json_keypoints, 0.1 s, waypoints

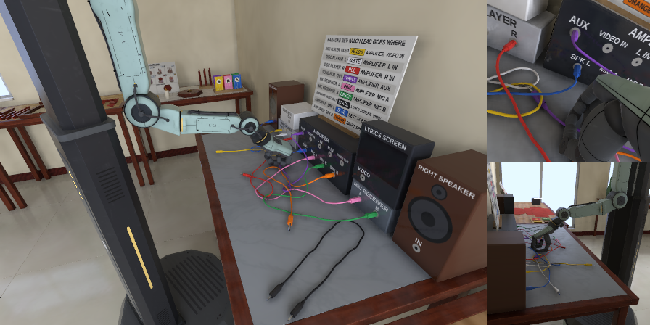R 481 -195 795, 13 15 -98, 75 -66 0, 0, tips 22 48 127, 26 60 129, 8 52 83, -13 49 74. Base. Camera -220 -746 1310, 59 65 -49, 71 -70 -6
{"arm": {"points": [464.9, -212.2, 913.2, 473.0, -188.1, 795.5, 488.1, -201.2, 795.5], "thumb": [22.1, 48.5, 126.7], "index": [25.7, 59.8, 129.3], "middle": [8.5, 52.1, 82.9], "ring": [-13.3, 48.6, 74.4]}, "base": [0.0, 0.0, 0.000]}

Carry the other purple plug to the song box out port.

{"arm": {"points": [460.4, -213.1, 920.1, 469.0, -188.8, 802.5, 483.9, -202.2, 802.5], "thumb": [25.4, 65.8, 117.0], "index": [29.6, 43.8, 117.5], "middle": [8.5, 52.1, 77.7], "ring": [-13.3, 49.6, 70.4]}}
